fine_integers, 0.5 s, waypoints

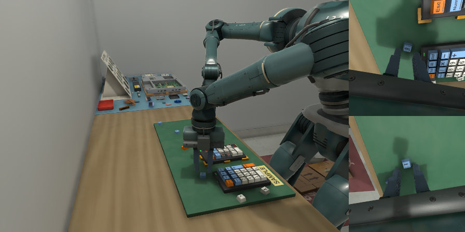R 361 -243 48, 1 -5 -100, 99 13 0, 25. L 503 90 48, 2 5 -100, -94 34 0, 25. Base. Camera 709 652 447, -20 -91 -37, -97 23 -3
36085,-24285,4805,20418,23355,-453,2538,50315,9011,4839,-17796,25376,427,2489,0,0,0

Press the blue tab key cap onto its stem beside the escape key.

36097,-24245,4819,20380,23381,-454,2538,50415,9009,3178,-17798,25374,423,2489,14,4,1
